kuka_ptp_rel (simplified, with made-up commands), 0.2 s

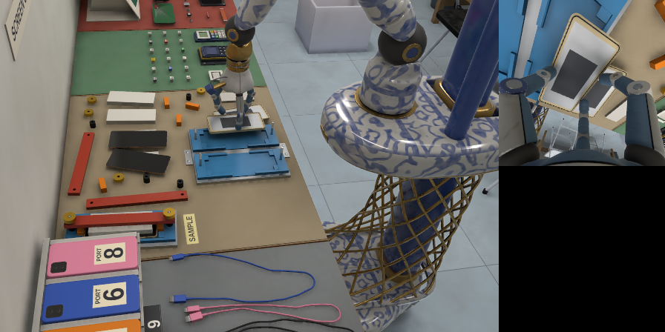R joints -3 35 -22 121 27 29 49, 434 -111 56, 0 0 -100, 2 -100 0, 66, tips 0 -51 147, 29 22 145, -29 22 146. Torso joints 580. Base. Camera 670 1032 892, -19 -73 -66, -98 19 7

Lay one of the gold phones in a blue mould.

PTP_REL {A1 -3.66, A2 0.57, A3 0.17, A4 0.13, A5 0.60, A6 -0.65, A7 3.78}
GRIP(51.6)
